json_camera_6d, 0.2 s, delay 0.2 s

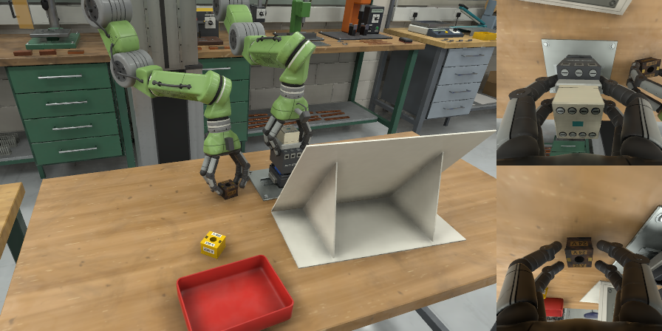R -56 52 914, 12 95 27, 84 -24 48, 52, tips 18 -34 147, 18 35 147, -18 34 147, -18 -34 147. L 103 -50 933, -4 86 52, -95 14 -30, 49, tips 18 31 146, 18 -34 146, -18 -34 146, -18 31 146. Base. Camera 536, 4 -86 -50
{"right": {"position": [-0.056, 0.052, 0.914], "rotation": [-0.528, -0.175, 0.831, 0.841, -0.241, 0.484], "gripper": 0.052, "thumb": [0.018, -0.034, 0.147], "index": [0.018, 0.035, 0.147], "middle": [-0.018, 0.034, 0.147], "ring": [-0.018, -0.034, 0.147]}, "left": {"position": [0.103, -0.050, 0.933], "rotation": [0.324, 0.500, -0.803, -0.945, 0.137, -0.296], "gripper": 0.049, "thumb": [0.018, 0.031, 0.146], "index": [0.018, -0.034, 0.146], "middle": [-0.018, -0.034, 0.146], "ring": [-0.018, 0.031, 0.146]}, "base": [0.000, 0.000, 0.000]}

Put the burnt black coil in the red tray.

{"right": {"position": [-0.056, 0.056, 0.916], "rotation": [-0.528, -0.172, 0.832, 0.841, -0.242, 0.484], "gripper": 0.037, "thumb": [0.018, -0.025, 0.147], "index": [0.018, 0.026, 0.147], "middle": [-0.018, 0.025, 0.147], "ring": [-0.018, -0.025, 0.147]}, "left": {"position": [0.102, -0.037, 0.941], "rotation": [0.324, 0.497, -0.805, -0.945, 0.138, -0.295], "gripper": 0.034, "thumb": [0.018, -0.002, 0.132], "index": [0.018, 0.014, 0.124], "middle": [-0.018, 0.014, 0.124], "ring": [-0.018, -0.015, 0.124]}, "base": [0.000, 0.000, 0.000]}
